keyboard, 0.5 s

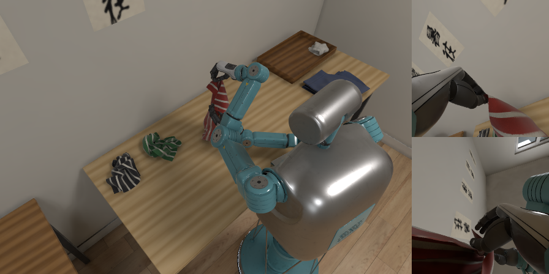R 20 919 917, -45 -50 74, -54 -51 -67, 22, tips 16 28 124, 21 64 125, 4 65 125. L 30 798 969, -43 86 26, 74 51 -45, 0, tips 14 -42 124, 17 -53 126, 5 -45 123. Base. Camera 1223, -1 78 63, 100 2 0

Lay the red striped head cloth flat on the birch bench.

R> d2 f1 w2 x16 thumb 0 6 0 index 0 -7 0 middle 0 -8 0
